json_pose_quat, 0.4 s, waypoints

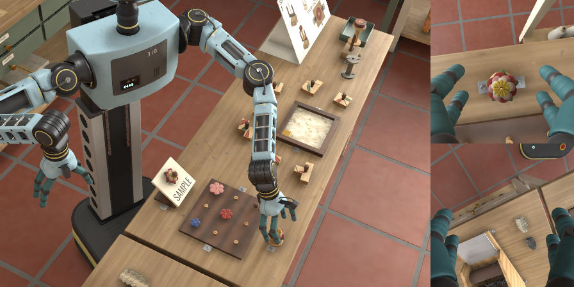R 354 -387 327, 0 0 -100, 0 100 0, 112, tips 19 -66 131, 19 66 131, -19 66 131, -19 -66 131. L 670 148 80, 42 14 -90, 31 -95 0, 86, tips 19 51 131, 19 -52 131, -19 -52 131, -19 53 131. Base. Camera 1248 -692 1508, -50 46 -74, 61 79 8
{"right": {"position": [0.354, -0.387, 0.327], "rotation": [0.001, 0.000, -1.000, -0.001], "gripper": 0.112, "thumb": [0.019, -0.066, 0.131], "index": [0.019, 0.066, 0.131], "middle": [-0.019, 0.066, 0.131], "ring": [-0.019, -0.066, 0.131]}, "left": {"position": [0.670, 0.148, 0.080], "rotation": [0.036, -0.962, -0.154, -0.224], "gripper": 0.086, "thumb": [0.019, 0.051, 0.131], "index": [0.019, -0.052, 0.131], "middle": [-0.019, -0.052, 0.131], "ring": [-0.019, 0.053, 0.131]}, "base": [0.000, 0.000, 0.000]}

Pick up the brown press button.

{"right": {"rotation": [0.001, 0.000, -1.000, 0.000]}, "left": {"position": [0.621, 0.162, 0.085], "rotation": [0.036, -0.962, -0.155, -0.223], "gripper": 0.044, "thumb": [0.019, 0.028, 0.113], "index": [0.019, -0.030, 0.114], "middle": [-0.019, -0.030, 0.114], "ring": [-0.019, 0.032, 0.116]}}
